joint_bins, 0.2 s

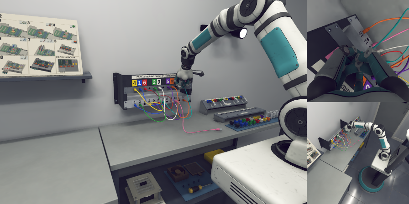R joints 4 29 84 -18 39 -78, 771 -102 1122, 47 -23 -85, 12 97 -20, 8, tips 0 -1 138, -14 5 115, 6 14 138, -7 20 143, 20 7 90. Torso joints 703. Base. Camera -106 509 1308, 88 -40 -27, -41 -91 2

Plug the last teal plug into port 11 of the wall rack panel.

128 128 128 128 128 128 13 128 128 128 128 128 128 128 128 128 128 128 128 128 128 128 128 128 128 128
